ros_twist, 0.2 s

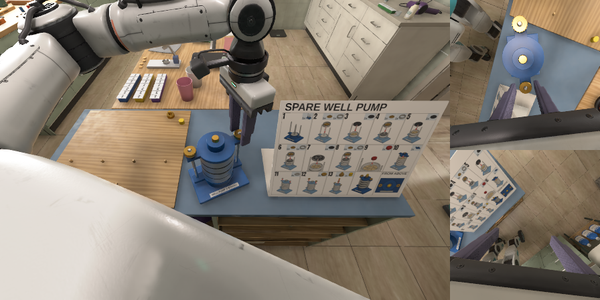R 361 -399 1201, 0 0 -100, -48 -88 0, 128. L 428 109 1024, 1 0 -100, 64 77 0, 44. Base. Head 23 54. Camera 137 28 1367, 54 23 -81, 39 -92 0

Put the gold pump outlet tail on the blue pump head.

right_twist: {linear: {x: 0.000, y: 0.000, z: 0.000}, angular: {x: 0.00, y: 0.00, z: 0.00}}
right_gripper: {position: 0.128}
left_twist: {linear: {x: -0.001, y: -0.001, z: 0.051}, angular: {x: 0.00, y: 0.00, z: 0.00}}
left_gripper: {position: 0.044}
cmd_vel: {linear: {x: 0.000, y: 0.000}, angular: {z: 0.00}}
head: {pan: 0.00, tilt: 0.00}
